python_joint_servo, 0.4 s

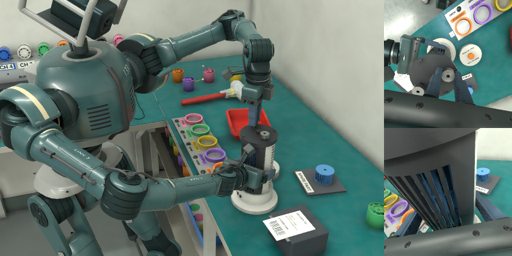R joints 78 3 -108 76 -10 12 -93, 440 234 124, 1 94 -35, 100 -2 0, 94. L joints 114 58 -102 111 -75 94 -123, 412 260 267, -1 1 -100, -8 100 1, 23. Torso joints 405. Base. Camera 851 -704 871, -48 71 -52, 83 55 -2
right.servo_j([1.354, 0.054, -1.885, 1.327, -0.170, 0.207, -1.623])
right.gripper.move(0.094)
left.servo_j([1.998, 1.019, -1.781, 1.940, -1.305, 1.648, -2.152])
left.gripper.move(0.023)
torso.move(0.405)
base.move(0.000, 0.000, 0.000)

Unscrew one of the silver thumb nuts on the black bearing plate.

right.servo_j([1.353, 0.054, -1.885, 1.326, -0.171, 0.207, -1.625])
right.gripper.move(0.090)
left.servo_j([2.035, 1.013, -1.830, 1.936, -1.291, 1.624, -1.260])
left.gripper.move(0.021)
